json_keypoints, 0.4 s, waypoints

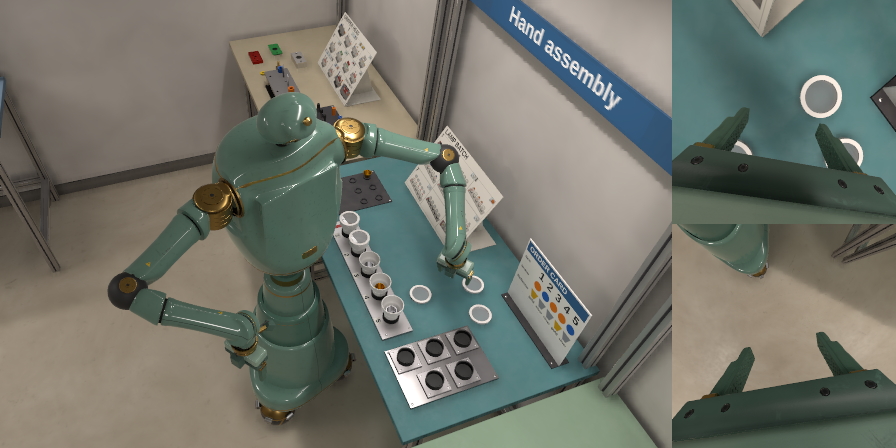R 330 -358 155, -1 0 -100, 96 30 -1, 85. L 438 395 75, -9 29 -95, 96 28 0, 91. Base. Camera 1042 -657 1547, -52 44 -73, 64 77 2
{"right": {"points": [330.9, -357.6, 274.5, 279.7, -373.0, 155.0, 379.9, -342.0, 154.1]}, "left": {"points": [448.6, 360.0, 189.5, 491.0, 410.7, 75.1, 384.8, 380.0, 75.5]}, "base": [0.0, 0.0, 0.000]}

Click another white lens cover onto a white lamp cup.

{"right": {"points": [330.9, -357.6, 274.4, 279.6, -373.0, 154.9, 379.8, -342.0, 154.0]}, "left": {"points": [498.5, 418.8, 154.4, 535.7, 477.1, 41.8, 432.8, 436.7, 41.2]}, "base": [0.1, -0.1, 0.000]}
